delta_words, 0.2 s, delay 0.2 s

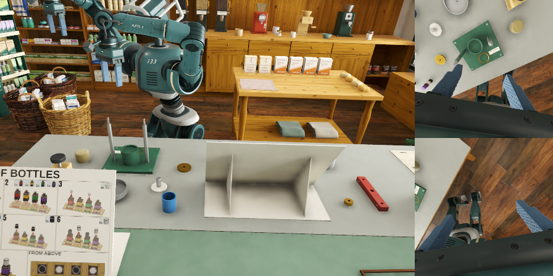R -689 224 1424, 0 100 0, -75 0 67, 110. L -339 328 1037, 0 100 0, -75 0 67, 74. Base. Camera 688, 1 47 88, 100 -3 0

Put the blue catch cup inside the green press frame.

R right 0 L right 52 down 61 near 64 tipaway 0 B500500500
